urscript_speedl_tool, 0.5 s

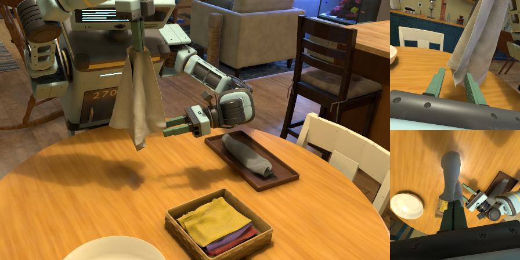R -134 283 1005, 9 100 -4, 41 0 91, 2. L -60 524 995, -95 19 -26, -26 1 96, 40. Base. Camera 717, 2 47 88, 100 -5 0

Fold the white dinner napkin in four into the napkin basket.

speedl(in_tool([0.000, 0.000, 0.000, 0.00, 0.00, 0.00]), a=5) # right
rq_move(248) # right
speedl(in_tool([0.000, 0.001, 0.005, 0.00, 0.00, 0.00]), a=5) # left
rq_move(174) # left
set_base([0.000, 0.000, 0.000])
